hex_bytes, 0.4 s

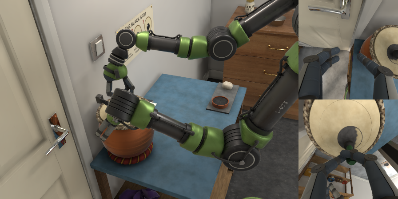R -158 642 910, 12 97 -19, 95 -5 32, 0, tips 0 -10 142, 12 -8 136, -12 21 147. L -198 632 723, -52 82 23, 40 0 92, 40, tips 0 29 145, 12 -28 147, -12 -28 147. Base. Camera 1684, -5 58 81, 100 8 0

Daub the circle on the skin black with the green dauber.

829847874800800800FFF8008008008007F17FA8008008008007FF801800800800AEA800800800800800800800800800800800800
